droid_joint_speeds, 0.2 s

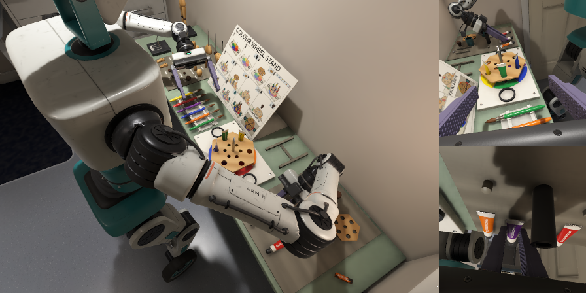R joints 55 57 -82 74 -80 107 29, 279 -384 29, -72 16 -67, -21 -98 0, 22. L joints 60 57 -77 97 136 -64 91, 384 97 165, -25 -85 -47, -96 29 0, 128. Torso joints 374. Base. Camera -13 -482 787, 38 44 -82, 77 -63 2

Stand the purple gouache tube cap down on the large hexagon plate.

[0.14, 0.12, 0.03, 0.42, -0.06, 0.11, 0.12, 0.91, 0.00, 0.00, 0.00, 0.00, 0.00, 0.00, 0.00, 0.00, 0.000, 0.000, 0.000, 0.00]
